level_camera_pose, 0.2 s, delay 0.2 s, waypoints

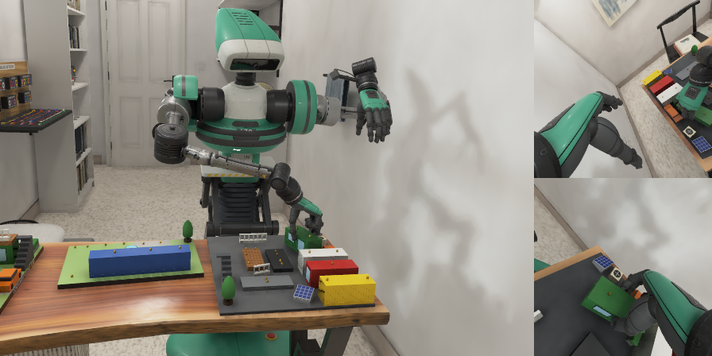R 135 513 1301, -1 100 0, 87 1 49, 46, tips 15 16 124, 24 77 125, 6 77 125, -10 40 62, -21 39 57. L 308 211 1374, -1 100 0, -18 0 98, 96, tips 15 12 123, 21 -106 124, 4 -106 125, -13 -107 122, -28 -104 102. Base. Camera 1336, 1 25 97, 100 -5 0
R534628575499600500587501549046t500500500i500500500m500500500r500500500l500500500 L577553594499600500482500598096t500500500i500500500m500500500r500500500l500500500 B500500500

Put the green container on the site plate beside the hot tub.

R532618575499600500592501539031t501519497i499489498m500490497r500500496l500500496 L577553594500600500481500598096
